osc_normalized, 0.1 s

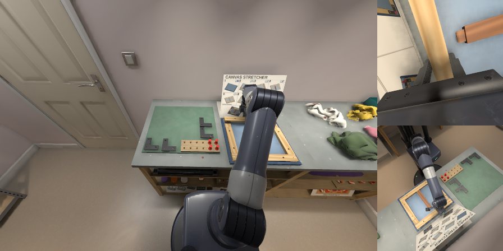R 638 -228 46, -5 -20 -98, -100 0 6, 40. Base. Camera 20 155 682, 65 2 -76, 2 -100 0

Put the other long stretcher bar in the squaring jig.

[0.001, -0.010, -0.018, -0.007, 0.000, 0.000, 0.45, 0.000, 0.000, 0.000]
